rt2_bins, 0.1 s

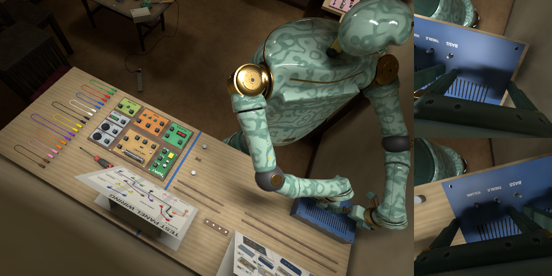R 402 92 84, 5 7 -100, 63 77 9, 110. L 498 208 85, -8 -9 -99, 62 77 -12, 110. Base. Camera 463 -503 1034, -42 17 -89, 20 98 10

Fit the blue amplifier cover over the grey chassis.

0 129 129 128 128 128 128 0 129 129 128 128 128 128 0 128 128 128
